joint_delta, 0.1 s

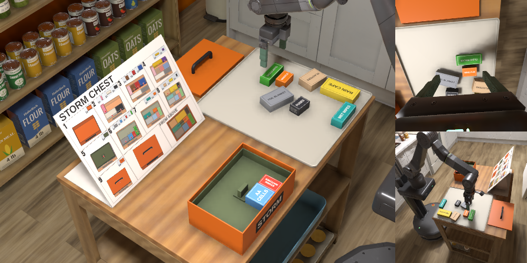R joints 8 50 66 0 64 -8, 647 -145 130, 0 0 -100, 0 -100 0, 102. Torso joints 505. Camera -39 1092 1215, 44 -54 -71, -80 -60 -4

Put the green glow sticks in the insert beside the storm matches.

R521554464498479480500
